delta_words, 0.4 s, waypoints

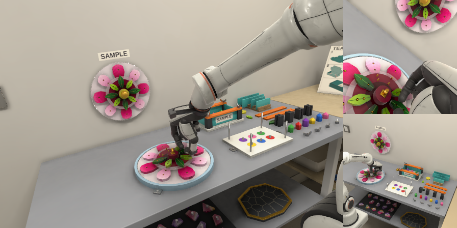R 8 390 660, 0 100 0, -46 0 89, 6, tips 24 47 155, 25 85 157, 9 64 89, -14 61 79, -31 59 72. Base. Camera 426, -4 34 94, 99 11 0

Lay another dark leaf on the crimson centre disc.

R up 2 open 1t500499500i500501500m500500500r500500500l501500501 B500500500
